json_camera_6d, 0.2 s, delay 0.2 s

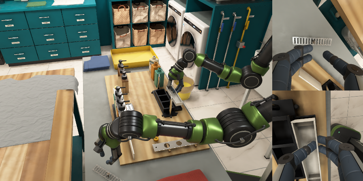R 236 0 1301, 7 81 58, 98 -18 13, 0, tips 0 -9 145, 12 6 146, -12 6 147. L -115 257 838, -18 80 57, -82 -44 37, 21, tips 0 20 146, 12 -18 147, -12 -18 147. Base. Camera 835, -1 -81 -59
{"right": {"position": [0.236, 0.000, 1.301], "rotation": [-0.210, -0.556, 0.804, 0.975, -0.178, 0.132], "gripper": 0.000, "thumb": [0.000, -0.009, 0.145], "index": [0.012, 0.006, 0.146], "middle": [-0.012, 0.006, 0.147]}, "left": {"position": [-0.115, 0.257, 0.838], "rotation": [-0.548, 0.395, -0.737, -0.816, -0.445, 0.368], "gripper": 0.021, "thumb": [0.000, 0.020, 0.146], "index": [0.012, -0.018, 0.147], "middle": [-0.012, -0.018, 0.147]}, "base": [0.000, 0.000, 0.000]}

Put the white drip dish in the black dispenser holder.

{"right": {"position": [0.232, 0.010, 1.308], "rotation": [-0.209, -0.560, 0.801, 0.976, -0.170, 0.136], "gripper": 0.000, "thumb": [0.000, 0.003, 0.139], "index": [0.012, -0.004, 0.142], "middle": [-0.012, -0.005, 0.142]}, "left": {"position": [-0.115, 0.257, 0.837], "rotation": [-0.548, 0.396, -0.737, -0.816, -0.445, 0.368], "gripper": 0.021, "thumb": [0.000, 0.020, 0.146], "index": [0.012, -0.019, 0.147], "middle": [-0.012, -0.019, 0.147]}, "base": [0.000, 0.000, 0.000]}
